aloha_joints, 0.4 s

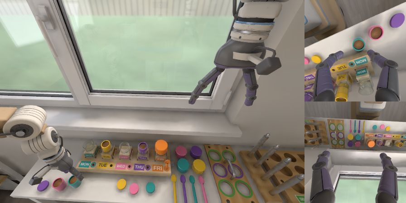R joints 147 8 -119 83 -84 56 63, 375 -163 446, 0 0 -100, 0 100 0, 126, tips 0 -74 146, 0 74 147. L joints 99 53 -124 118 -64 -8 42, 310 345 90, 0 -1 -100, 34 94 -1, 62, tips 0 39 146, 0 -39 147. Torso joints 522. Base. Camera 106 6 644, 79 4 -61, 5 -100 0
[1.733, 0.927, -2.157, 2.063, -1.109, -0.134, 0.730, 0.49, 0.000, 0.039, 0.146, 0.000, -0.039, 0.147, 2.562, 0.144, -2.069, 1.440, -1.467, 0.984, 1.092, 1.00, 0.000, -0.074, 0.146, 0.000, 0.074, 0.147, 0.522, 0.000, 0.000, 0.000]

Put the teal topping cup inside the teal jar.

[1.682, 0.969, -2.169, 2.039, -1.075, -0.179, 0.662, 0.50, 0.000, 0.040, 0.146, 0.000, -0.040, 0.147, 2.566, 0.141, -2.075, 1.434, -1.471, 0.990, 1.083, 1.00, 0.000, -0.074, 0.146, 0.000, 0.074, 0.147, 0.520, 0.000, 0.000, 0.000]
